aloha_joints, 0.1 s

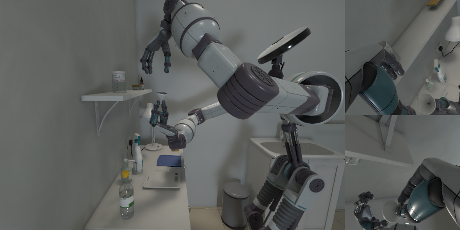R joints 82 22 -89 94 82 62 139, 694 135 1299, -10 13 99, 79 62 0, 0, tips 22 45 154, 25 70 155, 9 56 78. L joints 109 37 -48 95 79 -100 22, 706 144 1464, 0 0 -100, -86 50 0, 78, tips 21 -8 153, 30 -107 155, 6 -107 155. Torso joints 523. Camera 620 921 1396, 2 -98 -19, -100 -2 0
[1.910, 0.651, -0.831, 1.652, 1.383, -1.752, 0.389, 0.66, 0.021, -0.008, 0.153, 0.030, -0.107, 0.155, 0.006, -0.107, 0.155, 1.425, 0.384, -1.553, 1.644, 1.436, 1.077, 2.420, 0.00, 0.022, 0.045, 0.154, 0.025, 0.070, 0.155, 0.009, 0.056, 0.078, 0.523]

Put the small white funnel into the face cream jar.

[1.908, 0.652, -0.832, 1.653, 1.383, -1.751, 0.389, 0.66, 0.022, -0.008, 0.153, 0.030, -0.107, 0.155, 0.006, -0.107, 0.155, 1.410, 0.374, -1.495, 1.689, 1.525, 1.077, 2.418, 0.00, 0.023, 0.055, 0.151, 0.026, 0.061, 0.152, 0.009, 0.056, 0.078, 0.523]
